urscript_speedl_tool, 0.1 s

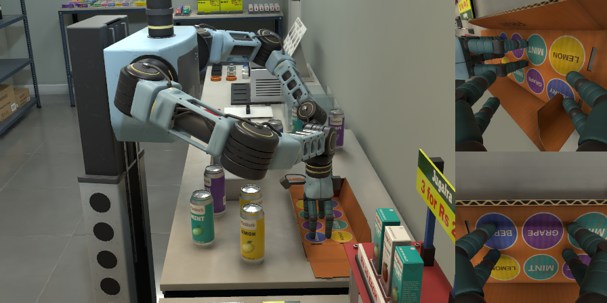R 199 682 1249, 1 100 0, -1 0 100, 80, tips 19 -48 131, 19 49 131, -19 48 131, -19 -48 131. L 224 640 1376, 1 65 -76, -1 76 65, 80, tips 19 48 131, 19 -48 131, -19 -48 131, -19 49 131. Base. Camera 699, -1 36 93, 100 3 0

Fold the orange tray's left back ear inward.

speedl(in_tool([0.000, 0.000, 0.000, 0.00, 0.00, 0.00]), a=5) # right
rq_move(77) # right
set_thumb([0.000, 0.000, 0.000]) # right
set_index([0.000, 0.000, 0.000]) # right
set_middle([0.000, 0.000, 0.000]) # right
set_ring([0.000, 0.000, 0.000]) # right
speedl(in_tool([-0.039, -0.013, 0.034, 0.04, 0.00, 0.00]), a=5) # left
rq_move(72) # left
set_thumb([0.000, 0.000, 0.000]) # left
set_index([0.000, 0.000, 0.000]) # left
set_middle([0.000, 0.000, 0.000]) # left
set_ring([0.000, 0.000, 0.000]) # left
set_base([0.000, 0.000, 0.00])
